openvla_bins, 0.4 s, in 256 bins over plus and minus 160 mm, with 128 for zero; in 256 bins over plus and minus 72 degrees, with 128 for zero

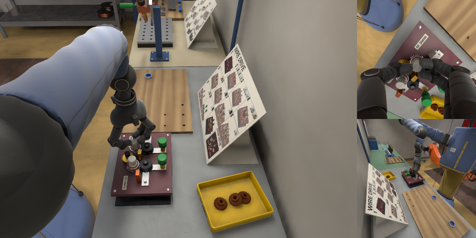R -152 77 806, -1 71 71, 79 -43 44, 13, tips 0 -19 158, 15 15 160, -15 17 161. Base. Camera 730, 1 -71 -71

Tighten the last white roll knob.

127 128 128 128 138 138 41 128 123 128 128 134 128 128 133 128 128 128 128
